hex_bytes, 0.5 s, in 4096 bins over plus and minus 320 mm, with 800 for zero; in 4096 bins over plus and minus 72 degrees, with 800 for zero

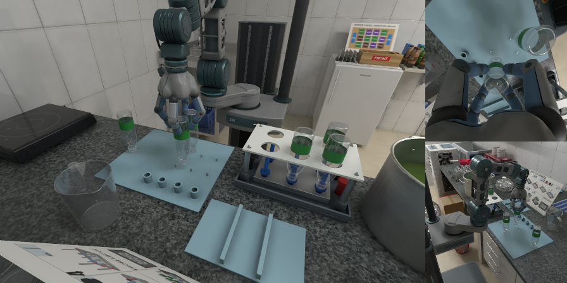R -92 303 560, 0 100 0, 99 0 -15, 44, tips 0 -32 156, 32 0 157, 0 32 157, -31 0 157. Base. Camera 484, 1 55 84, 100 -1 0

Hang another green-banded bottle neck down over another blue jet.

839A69631800800800D11800800800800800800800800800800800800800800800
